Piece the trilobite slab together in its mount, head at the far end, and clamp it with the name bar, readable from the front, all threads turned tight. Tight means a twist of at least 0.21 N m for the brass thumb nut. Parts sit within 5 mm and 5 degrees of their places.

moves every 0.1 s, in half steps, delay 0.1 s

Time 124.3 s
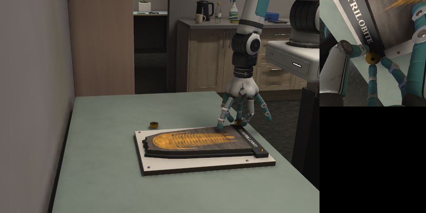C521 R566610516500600500443500582034t500475647i600468639m515520647r485520647l399467639e595452535

R502498500498392500500i510497493l491497492
R502498500498392500500i508497494l493497494
R500498502500392500500i505498495
R500500502500390500500
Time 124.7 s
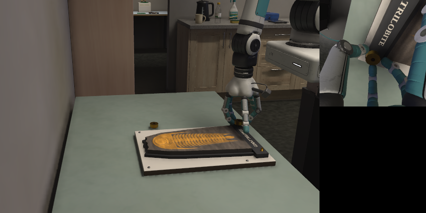C521 R566610516500600500401500516035t500475647i611464631m515520647r485520647l388464630e595452535

R502500502500390500500i502499498l499500499
R502498502500392500500
R502498502500392500500
R502498502500392500500i502500498
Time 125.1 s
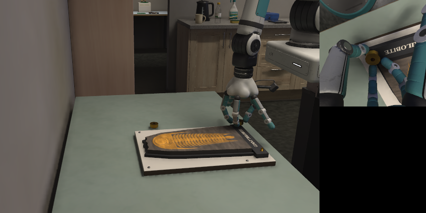C521 R566610516500600501421501439035t500475647i612463630m515520647r485520647l387464629e595452535

R502498502500392500500
R502498502500392500500
R502500502500392500500
R502500502500394500500
